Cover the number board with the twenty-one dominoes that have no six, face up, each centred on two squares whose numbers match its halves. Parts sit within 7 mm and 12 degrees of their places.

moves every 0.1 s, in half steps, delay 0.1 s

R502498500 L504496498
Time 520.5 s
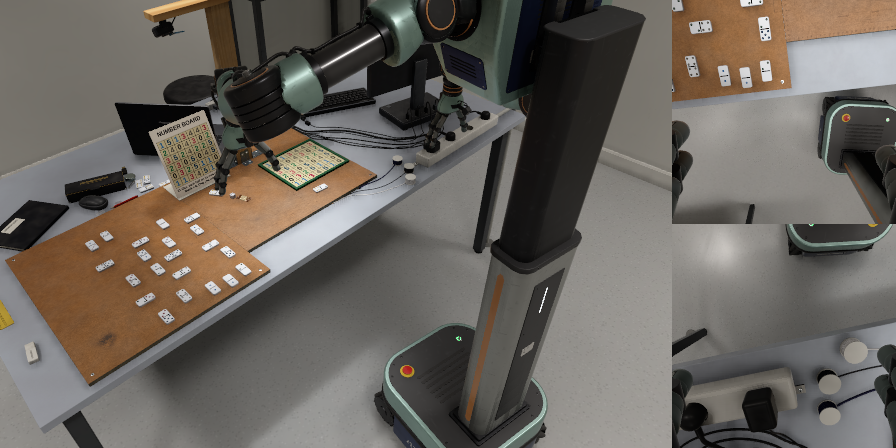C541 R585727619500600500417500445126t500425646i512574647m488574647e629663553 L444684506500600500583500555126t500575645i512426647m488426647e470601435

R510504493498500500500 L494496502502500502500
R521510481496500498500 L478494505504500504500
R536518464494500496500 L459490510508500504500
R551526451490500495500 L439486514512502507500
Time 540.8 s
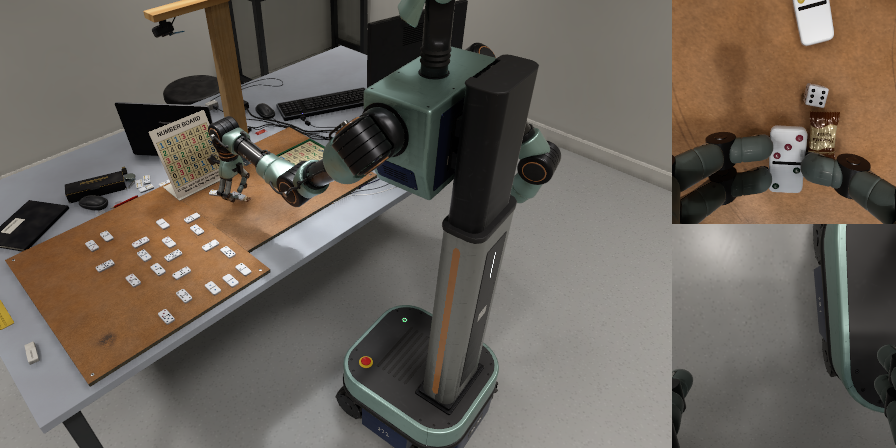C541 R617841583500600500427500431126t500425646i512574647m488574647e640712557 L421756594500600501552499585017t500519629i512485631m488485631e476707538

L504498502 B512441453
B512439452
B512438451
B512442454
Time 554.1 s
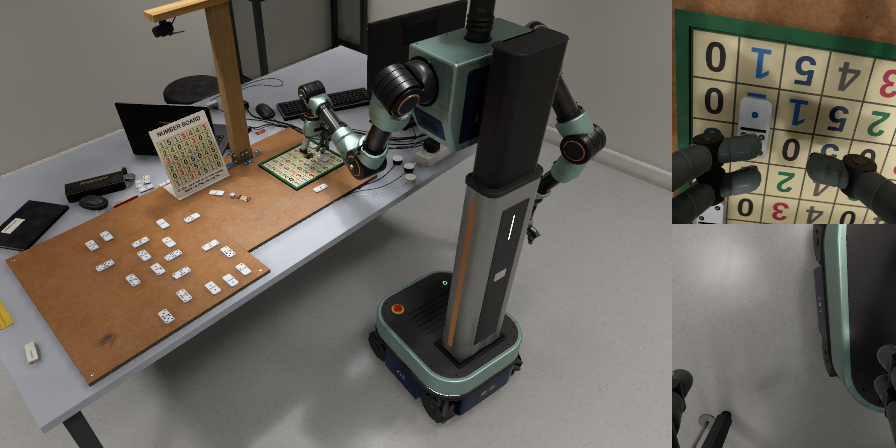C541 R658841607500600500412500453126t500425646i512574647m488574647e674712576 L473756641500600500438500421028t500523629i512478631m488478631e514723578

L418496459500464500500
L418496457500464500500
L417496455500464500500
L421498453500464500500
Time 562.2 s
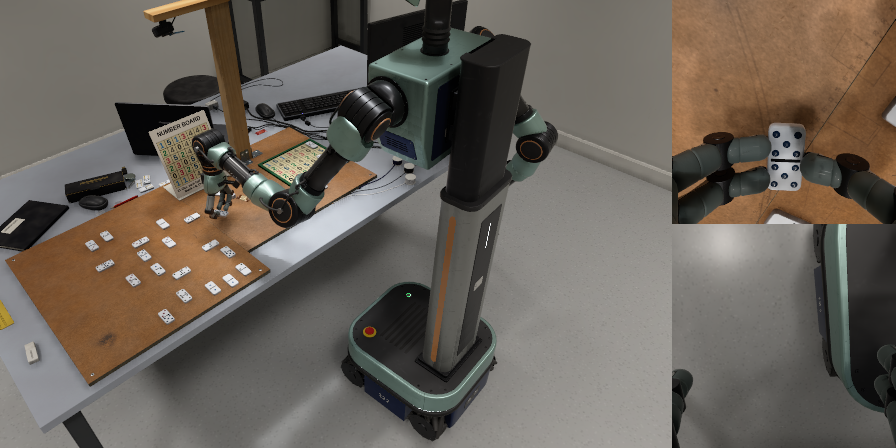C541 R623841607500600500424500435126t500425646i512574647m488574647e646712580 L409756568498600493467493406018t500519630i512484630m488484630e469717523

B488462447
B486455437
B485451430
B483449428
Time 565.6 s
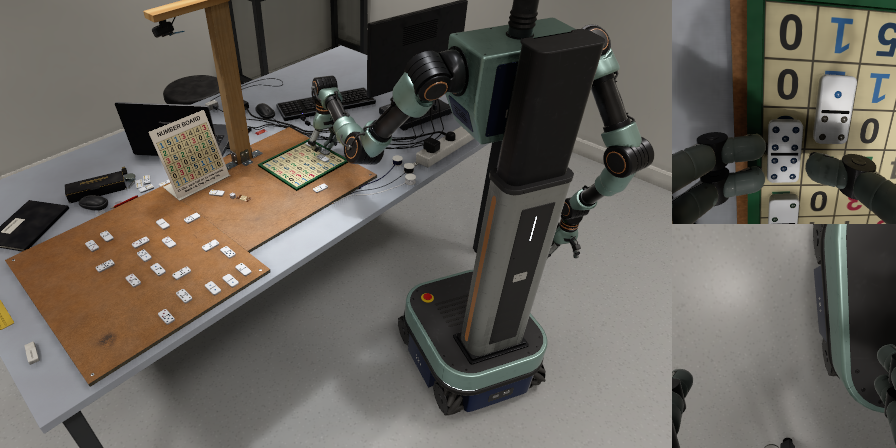C541 R691841592500600500403500477126t500425646i512574647m488574647e699712557 L484759656495600494428492431026t500523630i512479631m488479631e516717587

L460482462502464498500
L447486449502454498500
L437490440504446498500
L435494440504444498500
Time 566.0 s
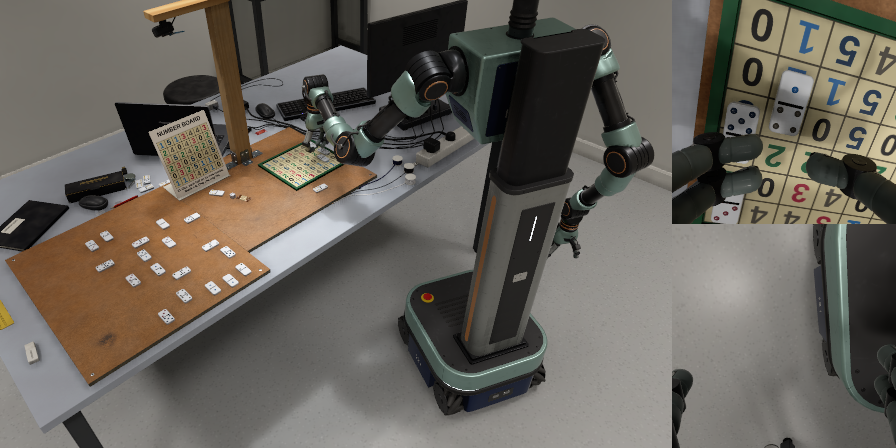C541 R691841592500600500403500477126t500425646i512574647m488574647e699712557 L474756647497600494450494414027t500523630i512479631m488479631e505712577

L432496436504440498500
L432498436504440498500
L434498436504442500500
L436498438504442500500
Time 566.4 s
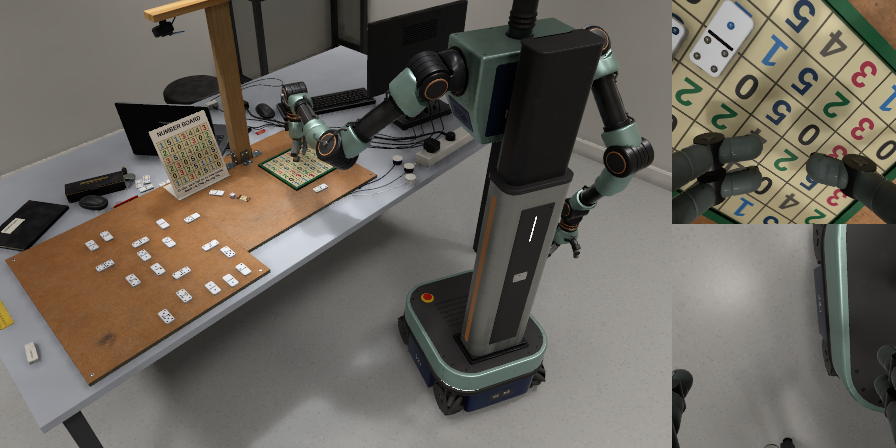C541 R691841592500600500403500477126t500425646i512574647m488574647e699712557 L460756634500600497492497400027t500523630i512479631m488479631e494702563

L437498440504444500500
L443496447504450500500
L458496459502462502500
L473498474502476502500
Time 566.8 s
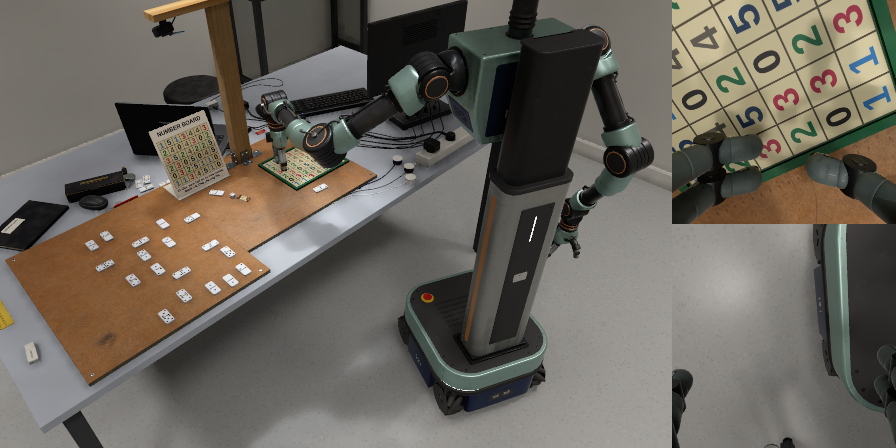C541 R691841592500600500403500477126t500425646i512574647m488574647e699712557 L446756621501600499532499405027t500523630i512479631m488479631e488692554

L489498489502488500500
L498498496
hold
L502498500
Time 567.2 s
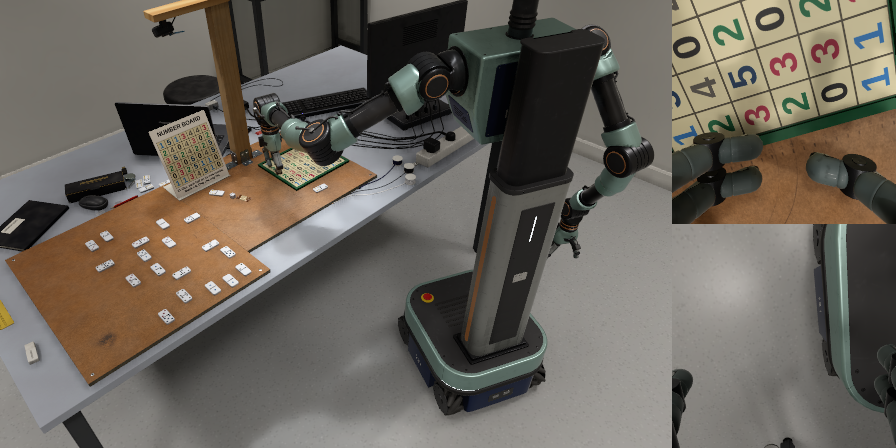C541 R691841592500600500403500477126t500425646i512574647m488574647e699712557 L444756619501600500539500408027t500523630i512479631m488479631e487691553

hold
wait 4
B500503504
B499513516
L500500500 B497527533
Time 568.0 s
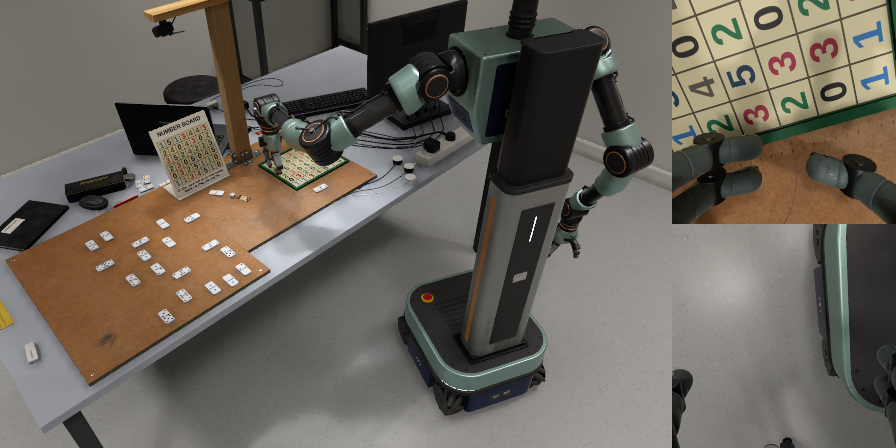C541 R690841592499600500403499476126t500425646i512574647m488574647e697712558 L443755617500600500540500408027t500523630i512479631m488479631e485691549

B495539548
B494549560
B493553565
B493553565
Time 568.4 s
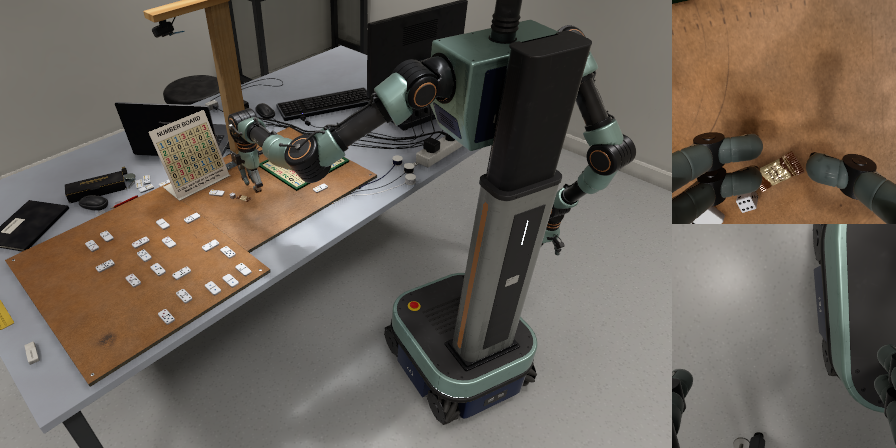C541 R670841595500600500408500462126t500425646i512574647m488574647e680712562 L421756582500600500553500415027t500523630i512479631m488479631e473691519

B493549561
B494539549
B496529537
B498515520
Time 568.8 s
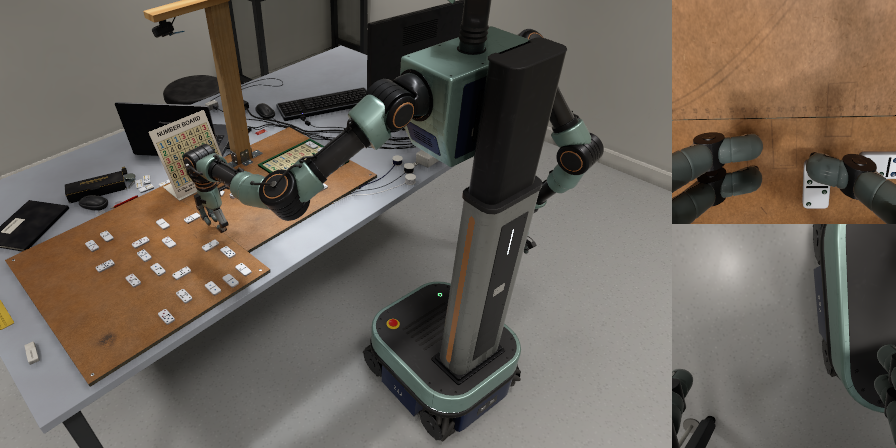C541 R647841593500600500415500447126t500425646i512574647m488574647e664712563 L403756539501600501567500426027t500523630i512479631m488479631e466691489

hold
hold
hold
hold
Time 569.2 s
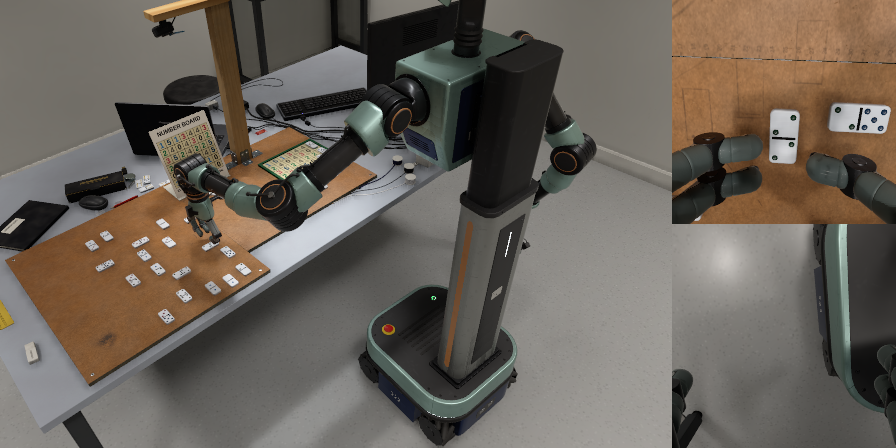C541 R645841593500600500417500445126t500425646i512574647m488574647e663712564 L403755535500600500568500427027t500523630i512479631m488479631e466691487

hold
hold
hold
hold
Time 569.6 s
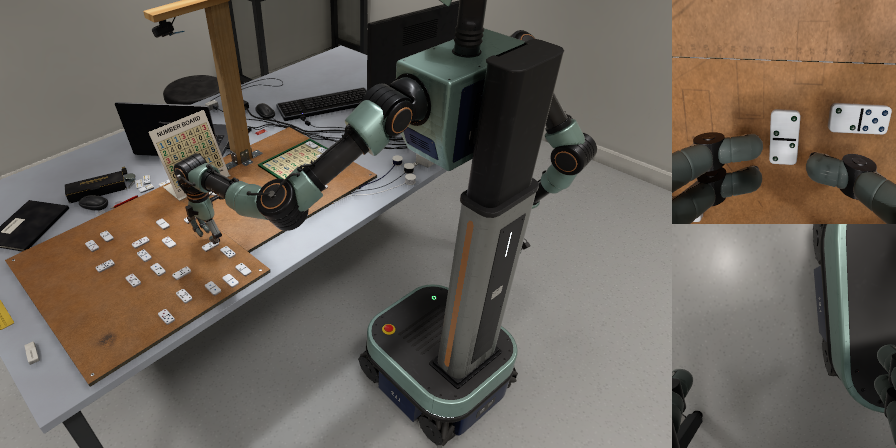C541 R644841593500600500416500445126t500425646i512574647m488574647e663712563 L402756534500600500568500427027t500523630i512479631m488479631e466691487

L502518502
L502538502
L502540502
L500526500
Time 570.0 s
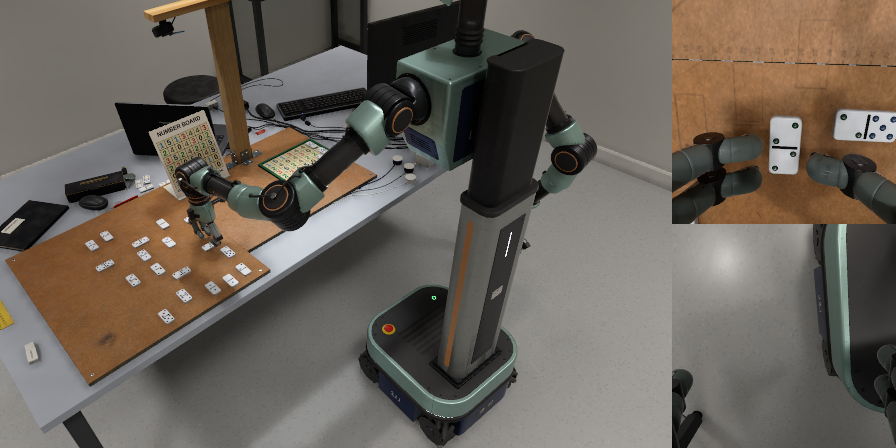C541 R644841593500600500416500445126t500425646i512574647m488574647e663712563 L403761535500600501568500427027t500523630i512479631m488479631e467695489

L500512498
L502502500
hold
hold
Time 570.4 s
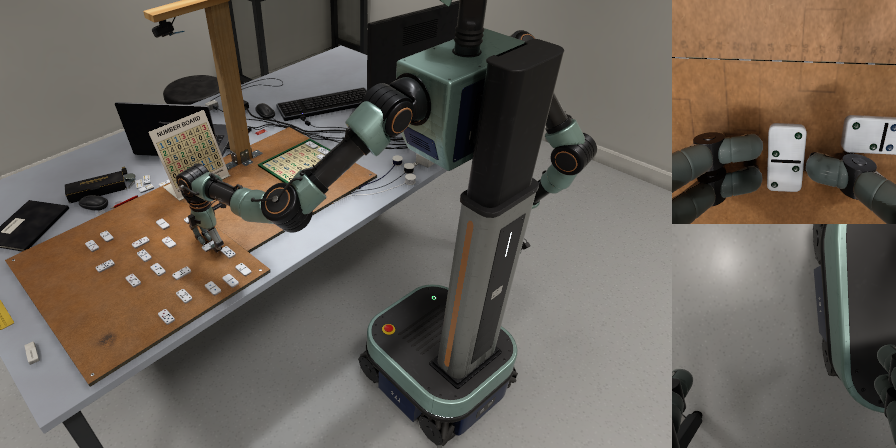C541 R644841593500600500416500445126t500425646i512574647m488574647e663712563 L402764535500600501568500427027t500523630i512479631m488479631e468696490

Lt500494500i500504500m500504500
Lt500493500i500505500m500505500
Li500505500m500505500
Lt500499500i500505500m500505500
Lt500500499i500501499m500501499
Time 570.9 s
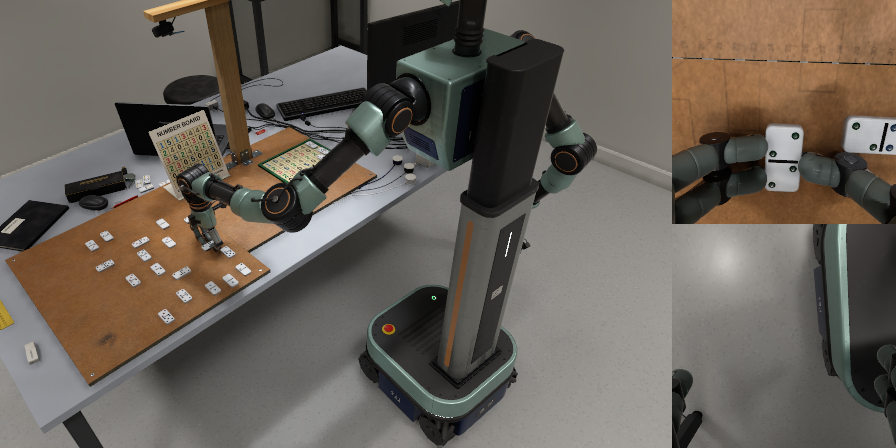C541 R644841593500600500416500445126t500425646i512574647m488574647e663712563 L402764535500600500568500427018t500518630i512483631m488483631e468696490

Lt500498497i500502498m500502498
L502498500i500501499m500501499
L502490500t500496498i500502499m500502499
L502482502
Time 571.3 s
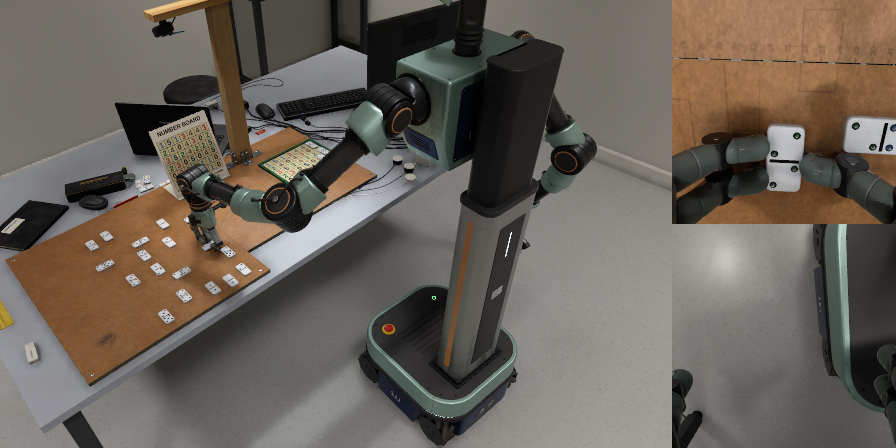C541 R644841593500600500416500445126t500425646i512574647m488574647e663712563 L403764535500600500568500427018t500518629i512483630m488483630e468696490

L511474517t500497499i500503499m500503499
L522470533
L535470556
L544476575498500498500
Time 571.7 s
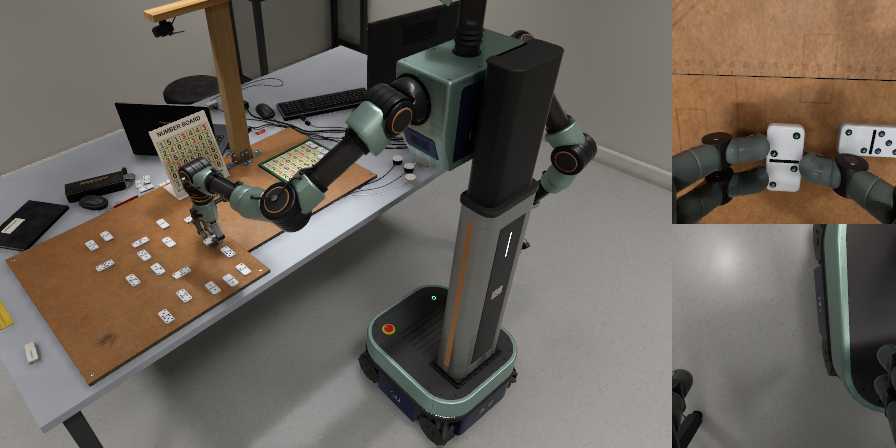C541 R644841593500600500416500445126t500425646i512574647m488574647e663712563 L405759539500600500568500427018t500518629i512483630m488483630e467696490

L553484587
L557490594
L557494592
L559496594
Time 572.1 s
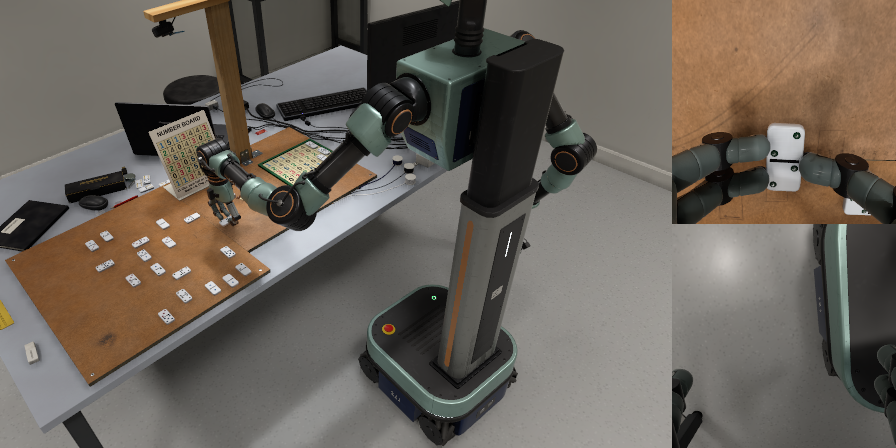C541 R644841593500600500416500445126t500425646i512574647m488574647e663712563 L416756558501600500568499427018t500518629i512483630m488483630e472707504

L559498594498500498500
L558498596
L556498596
L558498596
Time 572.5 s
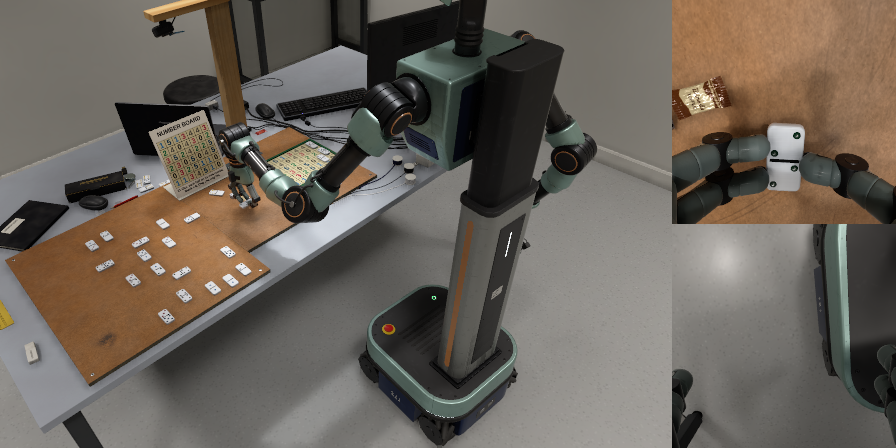C541 R644841593500600500416500445126t500425646i512574647m488574647e663712563 L429756579502600499568498427018t500518629i512483630m488483630e480717524

L557498592498500500500
L557500592
L557500592
L558498596500500498500
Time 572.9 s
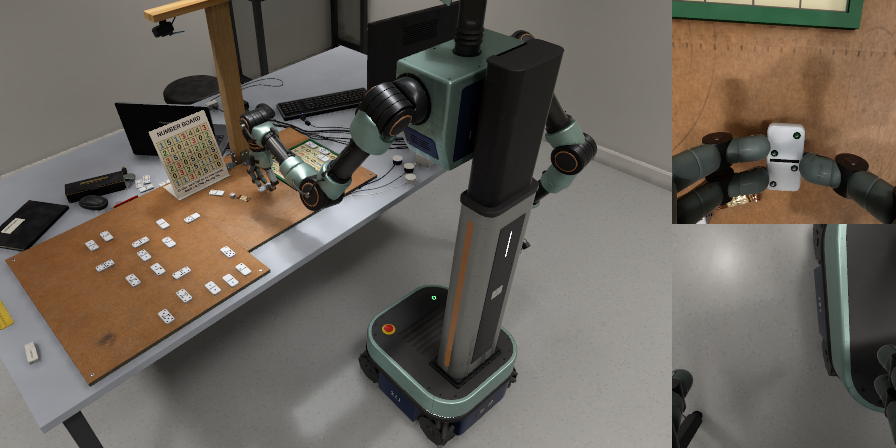C541 R644841593500600500416500445126t500425646i512574647m488574647e663712563 L441756599502600498568497427018t500518629i512483630m488483630e490720545

L557496594
L557498592500500500500
L557498590
L559498594500500500500
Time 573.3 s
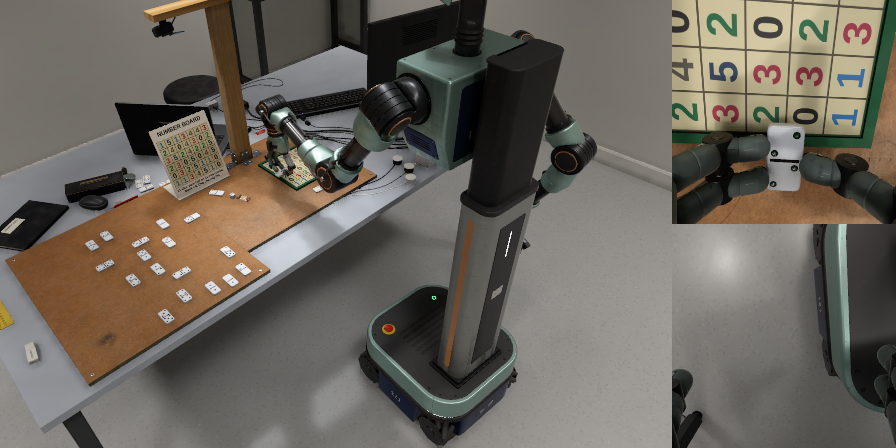C541 R645841593500600500416500445126t500425646i512574647m488574647e663712563 L453756620503600497568496427018t500518629i512483630m488483630e500716563

L555498591
L555498591500500500500
L553498585
L550498577500500498500
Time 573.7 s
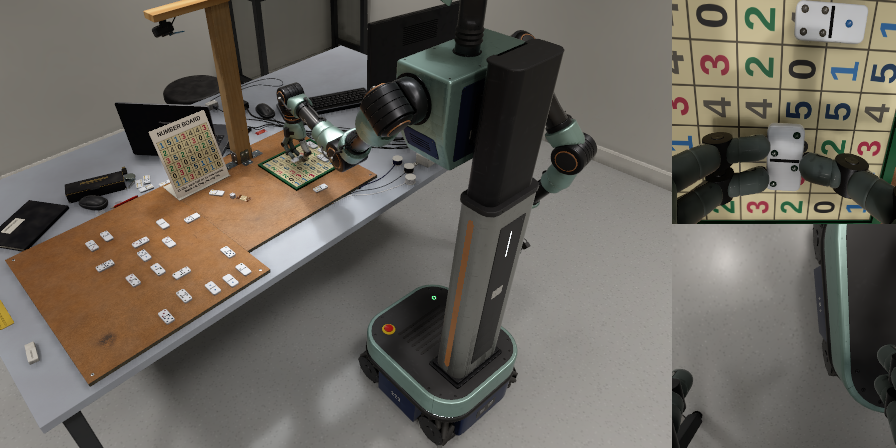C541 R645841593500600500416500445126t500425646i512574647m488574647e663712563 L465756640503600496568495427018t500518629i512483630m488483630e505706577

L537498558
L522496537
L511496517
hold
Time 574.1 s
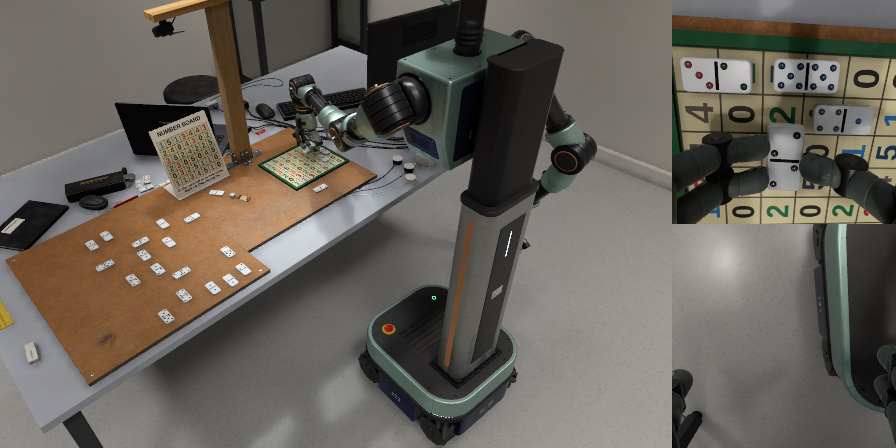C541 R645841593500600500416500445126t500425646i512574647m488574647e663712563 L472756652504600496568494427018t500518629i512483630m488483630e506699583

hold
hold
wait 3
L498498496
hold
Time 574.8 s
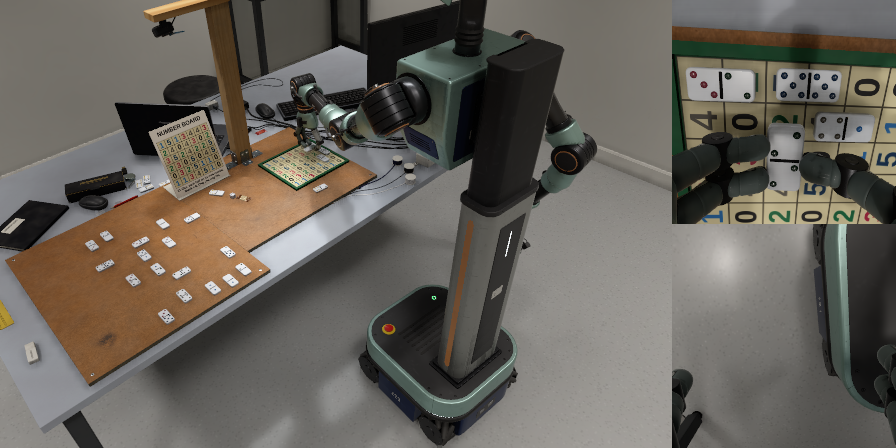C541 R645841593500600500416500445126t500425646i512574647m488574647e663712563 L472756652504600496568494427018t500518629i512483630m488483630e506699583

hold
hold
L500512498
L502526496
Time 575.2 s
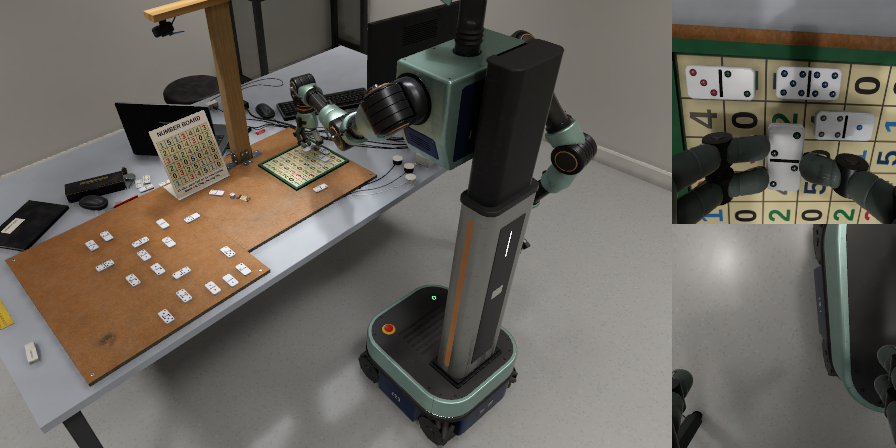C541 R645841593500600500416500445126t500425646i512574647m488574647e663712563 L472757651504600496568494427018t500518629i512483630m488483630e506700583

L502528496
L500524498
L500512498
L500502498
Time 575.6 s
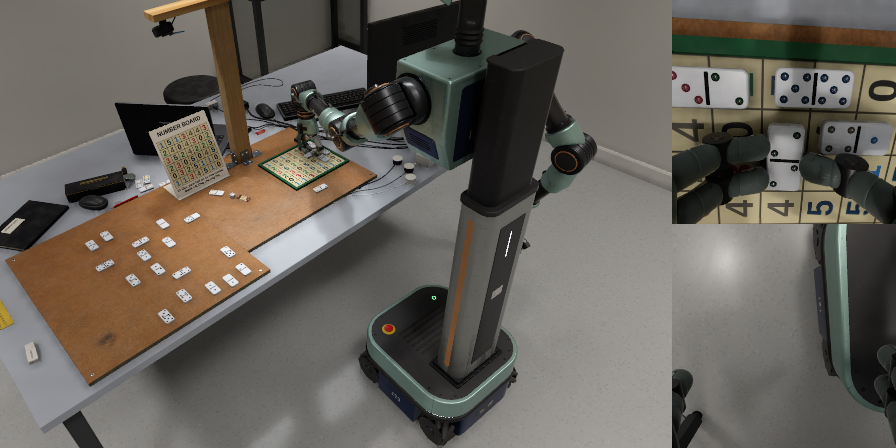C541 R645841593500600500416500445126t500425646i512574647m488574647e663712563 L472762651504600496568494427018t500518629i512483630m488483630e506700583

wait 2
Lt500498499i500501499m500501499
L500496498t500500499i500501500m500501500
Lt500502500i500498500m500498500
L500494498t500503500i500497500m500497500
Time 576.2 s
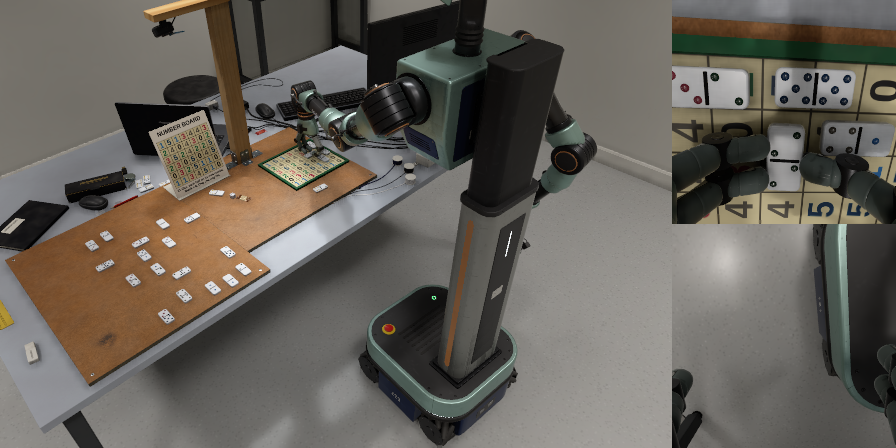C541 R645841593500600500416500445126t500425646i512574647m488574647e663712563 L472762651504600496568494427018t500519629i512483630m488483630e506700582

L500488498t500504500i500495500m500495500
L498482496
L491480481
L482480465
